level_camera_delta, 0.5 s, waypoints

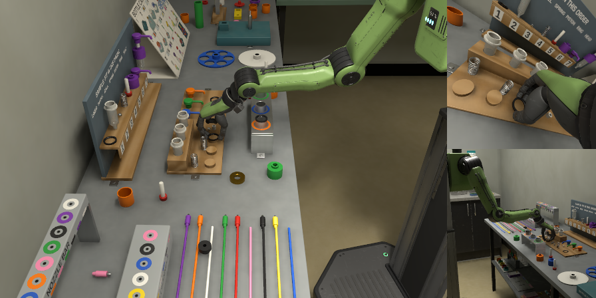R -55 828 1115, 0 100 0, -96 0 29, 30, tips 15 24 124, 24 68 125, 6 69 125, -10 40 63. Base. Camera 857, -2 62 78, 100 3 0

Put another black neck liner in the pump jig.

R502485501500502500485t501513497i499492498m500493498r500501494 B500500500
